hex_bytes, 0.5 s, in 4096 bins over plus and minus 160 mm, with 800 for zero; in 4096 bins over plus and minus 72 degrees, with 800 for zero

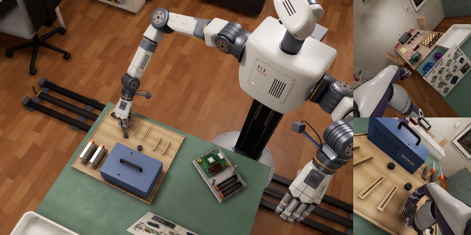R -214 1454 844, 0 100 0, -41 0 -91, 37, tips 14 19 125, 24 71 126, 6 72 126, -10 40 66, -21 39 59. L 336 884 285, 0 100 0, 62 0 79, 96, tips 15 12 123, 21 -106 124, 4 -106 125, -13 -107 122, -28 -104 102. Base. Camera 1487, 2 86 51, 100 -3 0

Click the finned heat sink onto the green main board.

8028017807FE7FF80ECC78319DA7627E77167BF80176A7B08018017DF8057FF7DD800800800800800800000800800800800800800800800800800800800800800800800800800
